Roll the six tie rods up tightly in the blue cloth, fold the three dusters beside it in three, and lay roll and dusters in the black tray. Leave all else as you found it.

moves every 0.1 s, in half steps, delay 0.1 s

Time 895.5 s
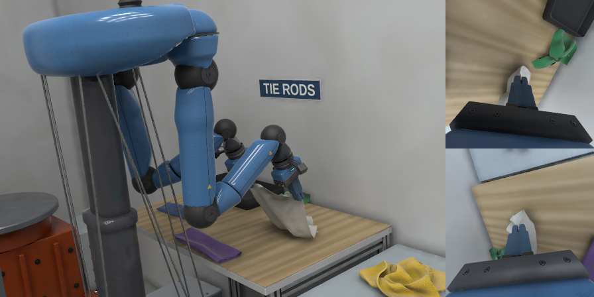C512 R552632642533591526431542441002e478616582 L517631686533591525567459562003e428616672

R500440539521502477500 L502440545522506479500
R498440539521502477500 L500440544521504478500
R499440537519502478500 L499440541521504478500
R499446532517502481500 L499446537520504480500
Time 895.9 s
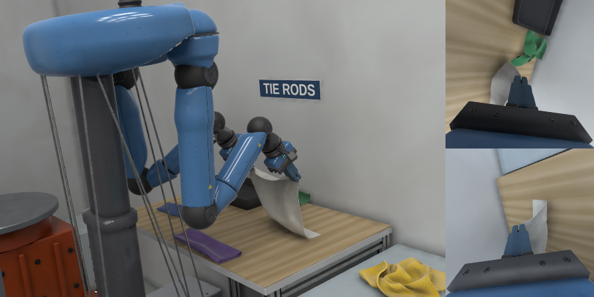C512 R552618651548579538438561450002e478616580 L517618695548580537561439551003e423616672

R499456526514500484500 L498458530515504485500
R500476515509500491500 L500476515509502491500
hold
R500500500
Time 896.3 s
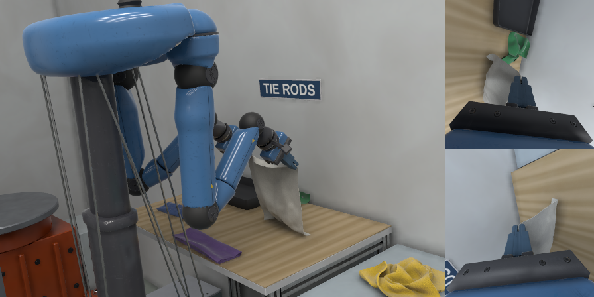C512 R552611655555571543444570456002e478616579 L516611701556571543556430544003e419616672

hold
L500500500
hold
hold
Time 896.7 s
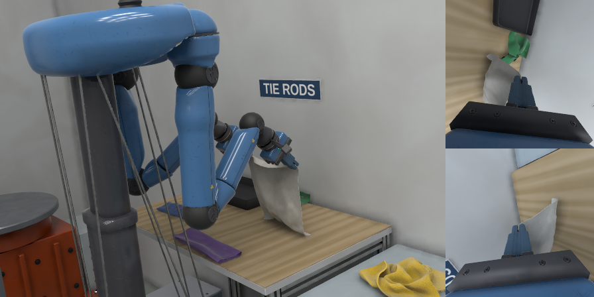C512 R552611655555571544444570456002e478616579 L517611700556571543556430544003e419616672

R500494500e498494499 L500492500e500494500
R500478500e498478499 L500478500e500478500
R500462500e500464500 L500464500e500464500
R500452500e501460503 L500454500e502458501
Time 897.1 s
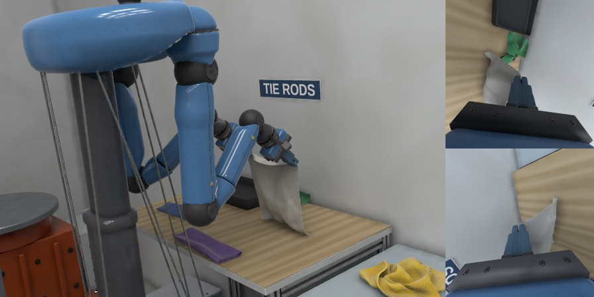C512 R552607655555571544444570456002e478613579 L517607701556571543556430544003e419614672

R500450500e503458503 L500450500e504458500
R500454500e500458500 L500454500e502458501
R500466500e494458493 L500466500e494458499
R500482500e492470492 L500482500e491472500
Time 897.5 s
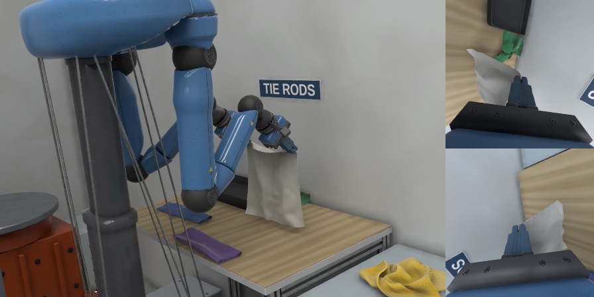C512 R552597655555571544444571456002e479604580 L517597701556571543556430544003e420605672

hold
R500500500501500498500
hold
L500498500
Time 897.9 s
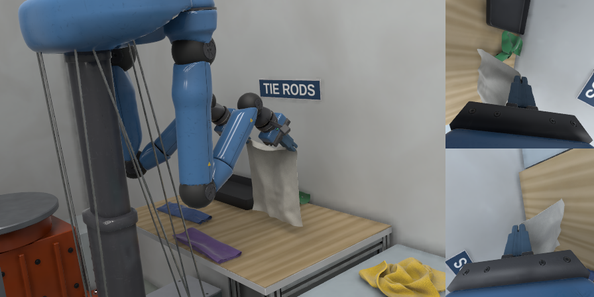C512 R552596655556571544444571456002e478600579 L517596701556571543556430544003e419601672

hold
hold
R498498499 B494503500
B483509500
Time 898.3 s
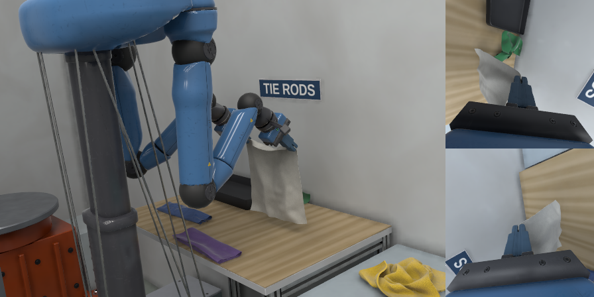C512 R552596655556571544445571456002e478600579 L517596701556571543556430544003e419601672

B471515501
B463519501
B460520501
B463519500
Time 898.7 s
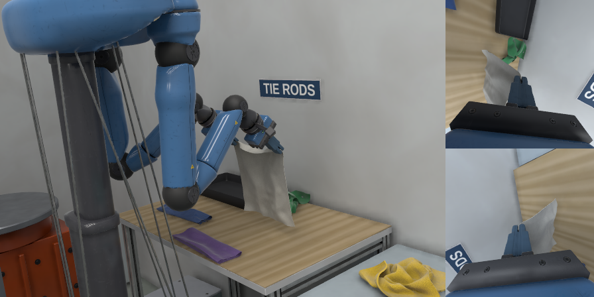C512 R537596653555571544444571456002e465600576 L502596698555571543556430544003e407601670

B471515500
B482510500
hold
hold
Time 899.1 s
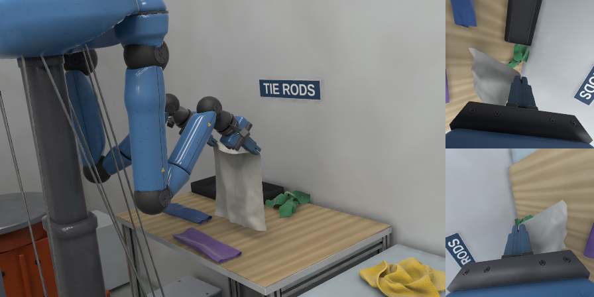C512 R522595650556570544445571456002e451600574 L487595695556570543555429544003e392601667

hold
hold
hold
hold
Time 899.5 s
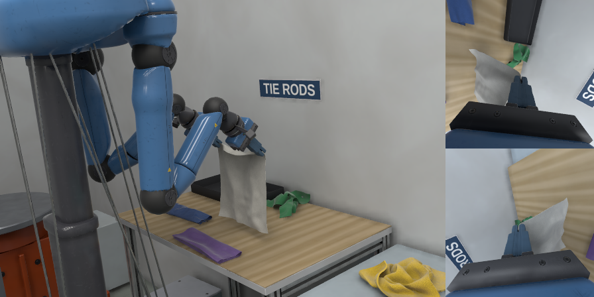C512 R526596651555571544444571456002e451600574 L491596696555571543556430544003e392601667

hold
hold
hold
hold
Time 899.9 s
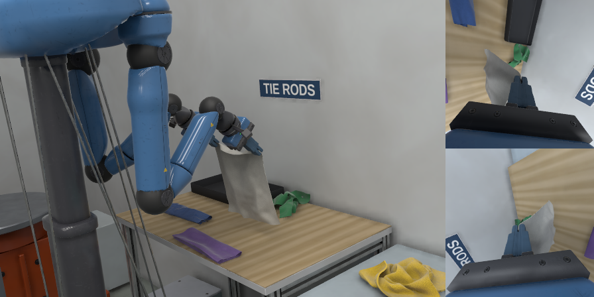C512 R524596650556570544445571456002e451600574 L489596696556571543556429544003e392601667

hold
hold
hold
hold
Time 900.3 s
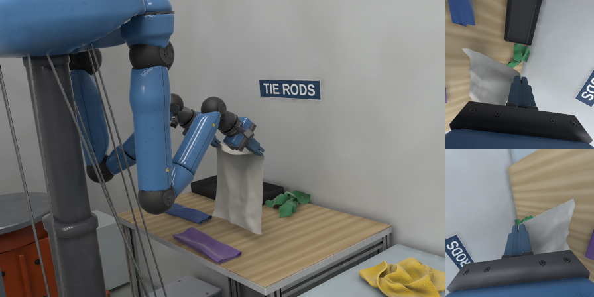C512 R525596651556571544445571456002e451600574 L489596696556571543556430544003e392601667

hold
hold
hold
hold
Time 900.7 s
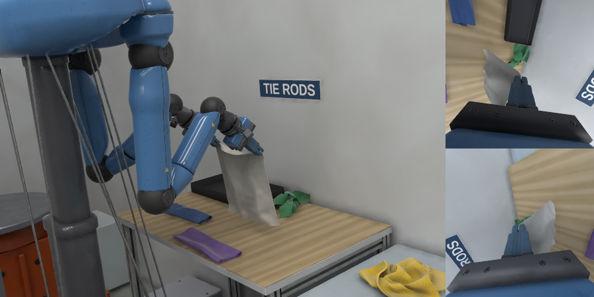C512 R524596650556571544445571456002e451600574 L489596696556571543556430544003e392601667

hold
hold
hold
hold
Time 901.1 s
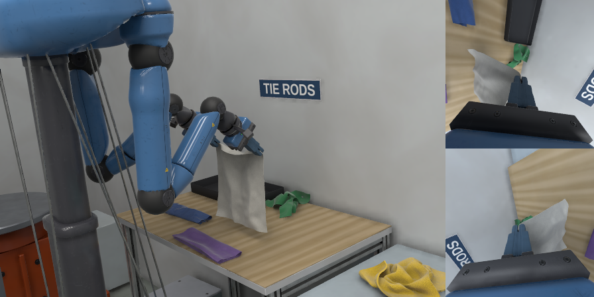C512 R524596650556571544445571456002e451600574 L489596696556571543556430544003e392601667

hold
hold
hold
hold
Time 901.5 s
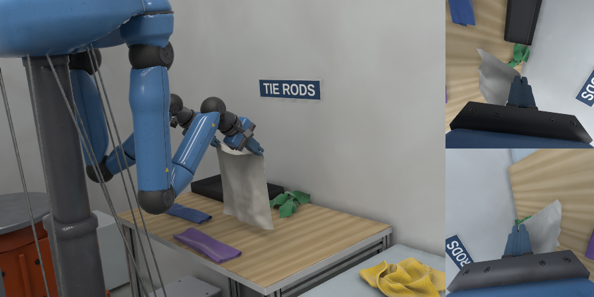C512 R524596650556571544445571456002e451600574 L489596696556571543556430544003e392601667

hold
hold
hold
hold
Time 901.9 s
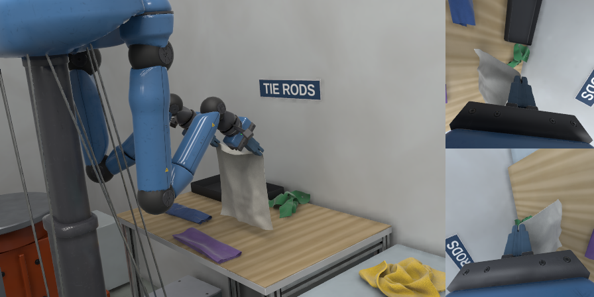C512 R524596650556571544445571456002e451600574 L489596696556571543556430544003e392601667

hold
hold
hold
hold
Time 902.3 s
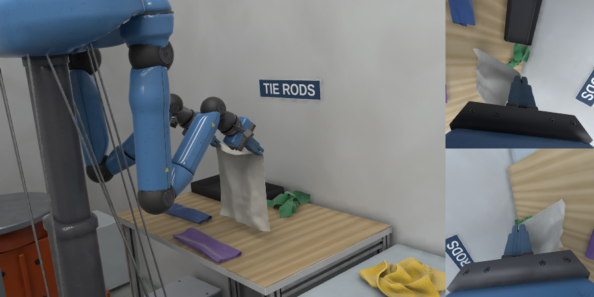C512 R524596650556571544445571456002e451600574 L489596696556571543556430544003e392601667

hold
hold
hold
hold
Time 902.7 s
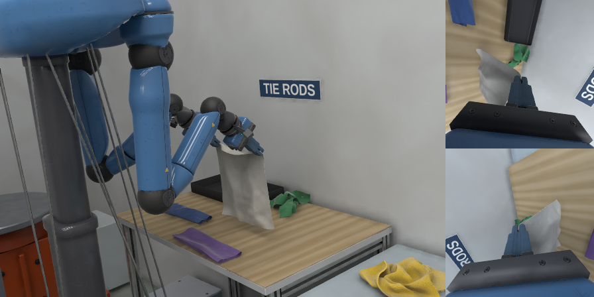C512 R524596650556571544445571456002e451600574 L489596696556571543556430544003e392601667

hold
hold
hold
hold
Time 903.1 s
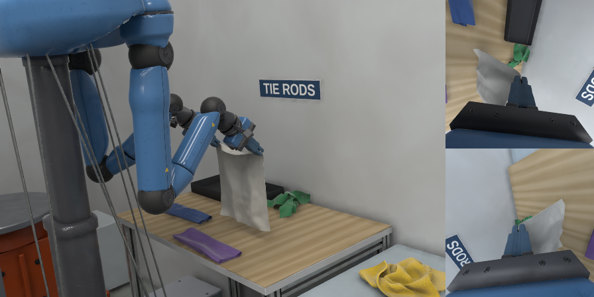C512 R524596650556571544445571456002e451600574 L489596696556571543556430544003e392601667

hold
hold
hold
hold
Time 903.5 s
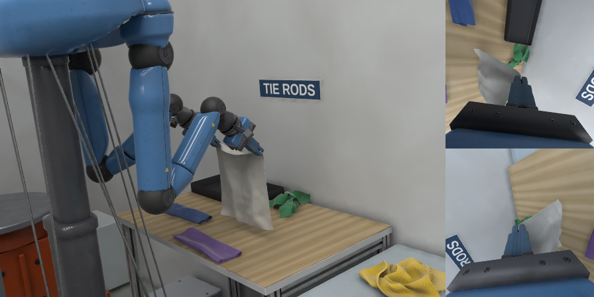C512 R524596650556571544445571456002e451600574 L489596696556571543556430544003e392601667

hold
hold
hold
hold
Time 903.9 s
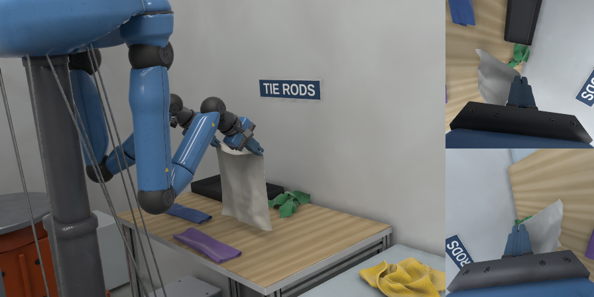C512 R524596650556571544445571456002e451600574 L489596696556571543556430544003e392601667

hold
hold
hold
hold
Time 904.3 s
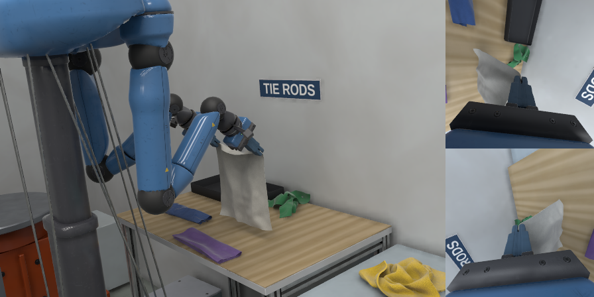C512 R524596650556571544445571456002e451600574 L489596696556571543556430544003e392601667

hold
hold
hold
hold
R492502492504500495500 L490502493504500495500
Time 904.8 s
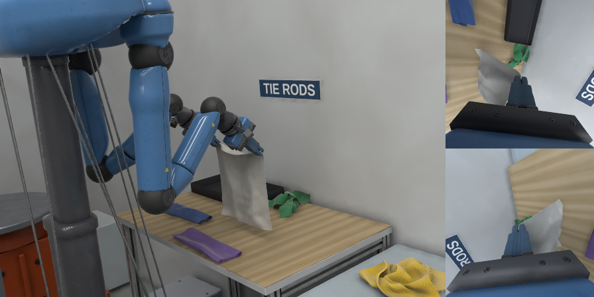C512 R524596650556571544445571456002e451600574 L489596696556571543556430544003e392601667

R482504486506500492500 L482504487506500492500
R478504481507500490500 L476506485507500490500
R478506481509500491500 L476506485509500491500
R481508483509500491500 L478506486509500491500
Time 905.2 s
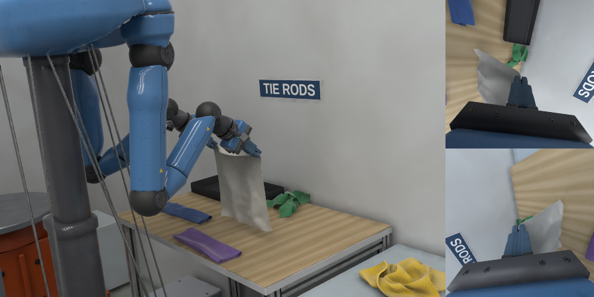C512 R522597648559566546448575459002e445599566 L486597694559567546552426541003e384601667

R483510484507502490500 L480506487507500490500
R482512486507502490500 L480508487507502490500
R483510484509500491500 L480508487507502490500
R481508483509500491500 L480508487507500490500
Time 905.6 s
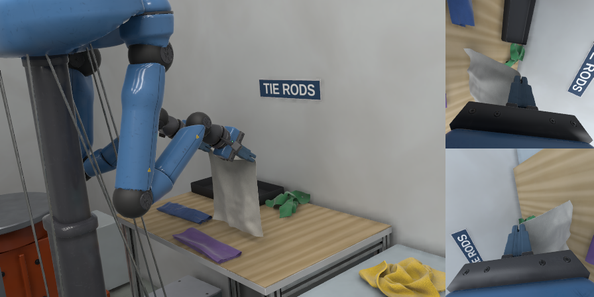C512 R517599644564559549453581463002e439594554 L481598690563560549547420536003e373599669

R485506485506500492500 L483512488506500492500
R502516501500500500500 L503520503503500499500
R525528518495500506500 L524530519495500506500
R538536528493500510500 L536536527491500511500
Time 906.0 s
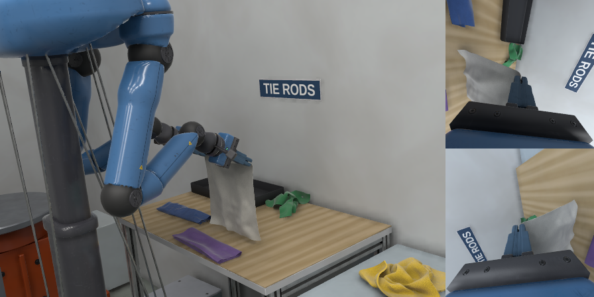C512 R515601642566555551457584466002e435591547 L478601689566554551543416533003e366597671

R541538531492500512500 L539538530490500513500
R538538528490500513500 L537538530492500512500
R532538525491500511500 L534538526492500512500
R531538525491500511500 L531538525491500511500
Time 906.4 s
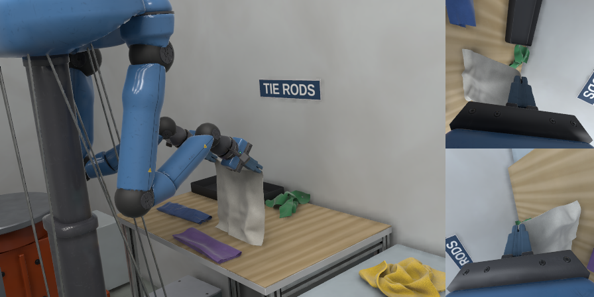C512 R524610648561563547450577461002e440597560 L487610695561564547550423539003e376600667

R531540523491500511500 L529540524491500511500
R532540525491500511500 L531540525492500512500
R532540525492500512500 L532540525493500510500
R531536523494500508500 L531538523494500508500
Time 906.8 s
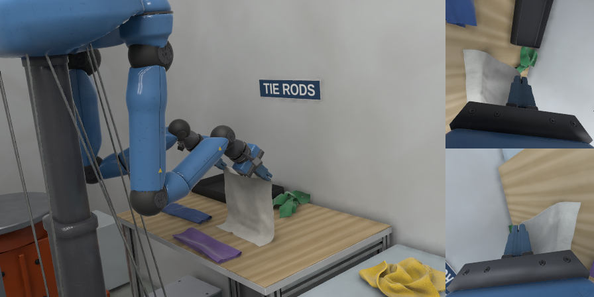C512 R531619654555571543444570456002e448600571 L494619701555572543557430544003e386601666

R528532521496500505500 L528532521496500505500
R524532519497500503500 L524530519497500503500
R522530519498500504500 L524530519497500503500
R524530519498500504500 L524530519498500504500
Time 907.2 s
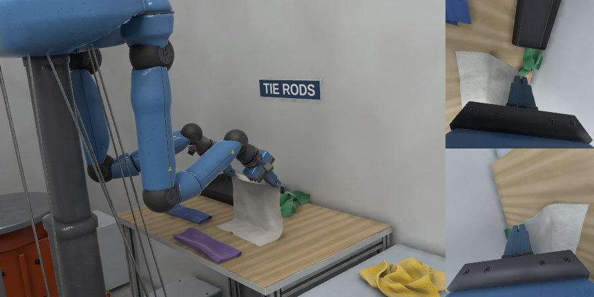C512 R537627659552576540440565454002e454601578 L501627706552576540560435546003e394601668

R527532518497500503500 L525532518498500504500
R527532518497500503500 L526532520497500503500
R526532520498500504500 L526532520497500503500
R524532519498500504500 L526532520498500504500
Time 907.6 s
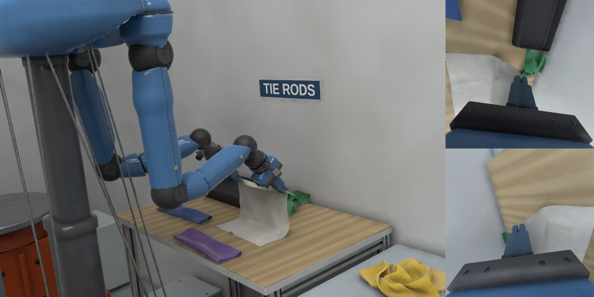C512 R543634663550578539439563452002e459601584 L506634710550578539561437548003e400601669

R524532519497500503500 L524532519498500504500
R524530519497500503500 L522530519497500503500
R524530519498500504500 L525530518497500503500
R524532519498500504500 L527532518
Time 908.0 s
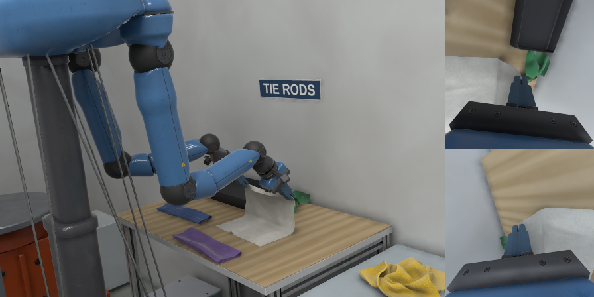C512 R548641667548579537437561451002e465600589 L511641714548579537563439549003e407599672

R527532518 L526532520498500504500
R525530518497500503500 L524530519498500504500
R521526516 L521526516497500503500
R513514510499500502500 L511514509
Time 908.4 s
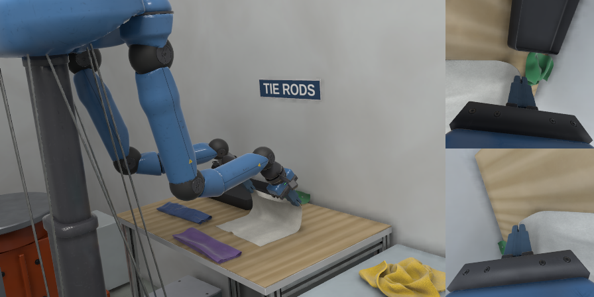C512 R554648672546581536436559450002e471599595 L517648719546581536564442550003e415598674

hold
L498498499
hold
hold
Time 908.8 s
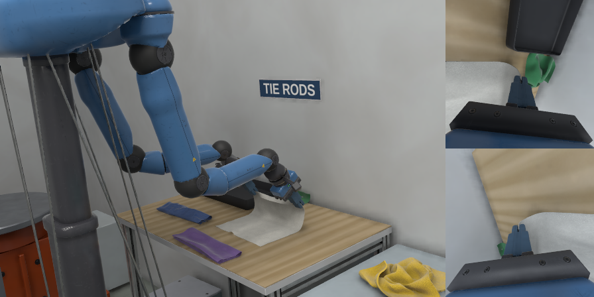C512 R556651674545582536435558450002e472599597 L519651721545582535565443550003e417597675

L500500500
R500502500 L500502500
hold
hold
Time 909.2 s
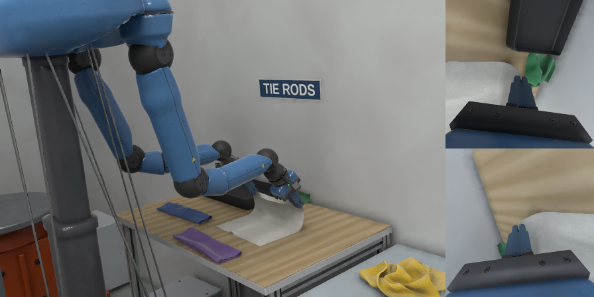C512 R556651674545582536435558450002e472599597 L519651721545582535565443550003e417597675

hold
R488512492491500509500 L492512494493500510500
R479524484485500519500 L487524490487500520500
R478528481482500525500 L483528488482500525500
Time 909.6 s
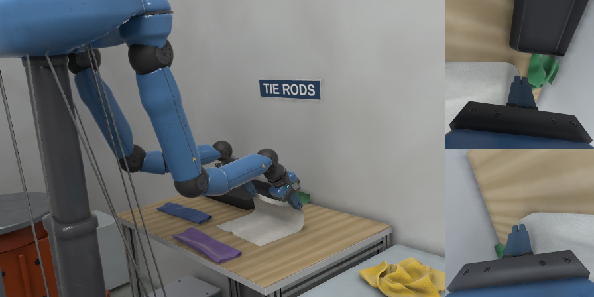C512 R554653672541585532433552448002e473598597 L518653720541585532567448552003e418597676

R478528481480500526500 L480528487480500526500
R474528480479500528500 L479526484479500528500
R472524479479500528500 L476526481479500528500
R470522478479500528500 L471524481479500528500
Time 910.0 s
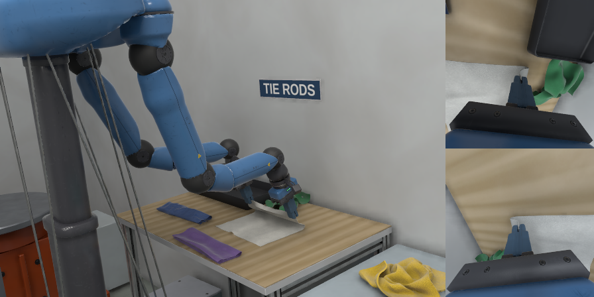C512 R549659668523595518425530441002e477597601 L514659716523596518576471558003e424594679

R470522478479500528500 L470522480479500528500
R472522479478500530500 L471522481479500528500
R475522482479500528500 L475522482480500526500
R487518490486500518500 L487518490485500519500
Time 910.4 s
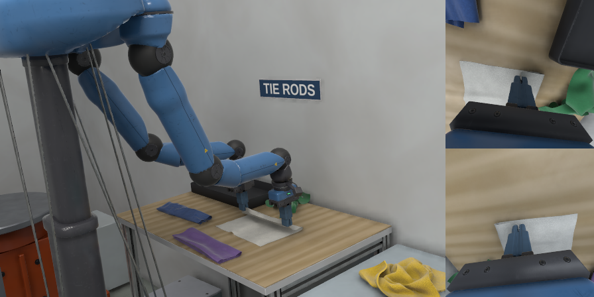C512 R542664663502600502421503439002e483594606 L507664712503600503579496561003e432590682

R496516498491500509500 L498516499491500511500
R503514503495500506500 L505514504
R506512505 L506512505498500504500
R506512505498500504500 L506512505498500504500
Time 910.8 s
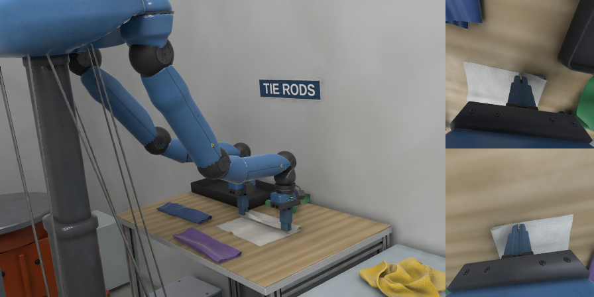C512 R542668663495600496421493439002e488590611 L507668712495600496579506561003e439585686

R506512505497500503500 L506512505497500503500
R504510502
hold
hold
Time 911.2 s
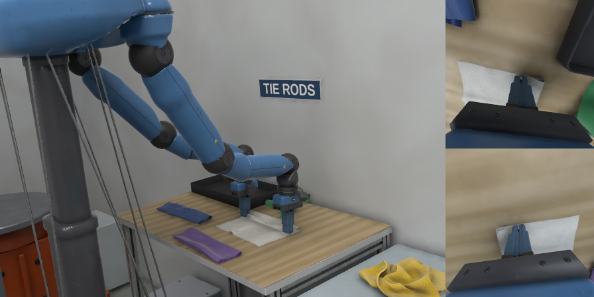C512 R543670664493600494421491439002e492588615 L508670713493600494579509561003e444581688

hold
hold
R498500499
hold
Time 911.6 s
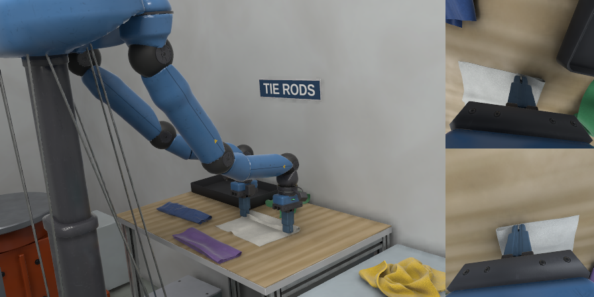C512 R543670664493600495421491439002e492588614 L508670713493600495579509561003e444581688

R498500499
L498500499
hold
hold
